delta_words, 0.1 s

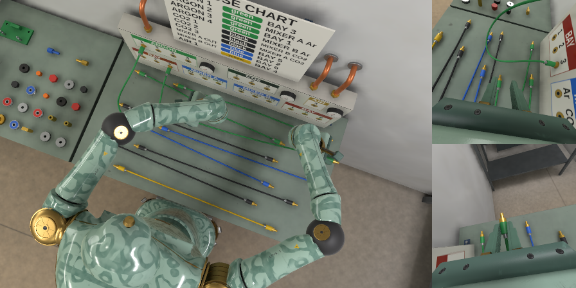R 389 1102 124, 60 76 -22, -34 -1 -94, 15. L -128 1129 308, -61 77 21, 34 1 94, 28. Base. Camera 2072, 0 99 16, 100 0 0

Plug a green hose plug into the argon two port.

R right 5 up 8 tipaway 0 close 15 L down 32 near 1 tipaway 0 B500500500
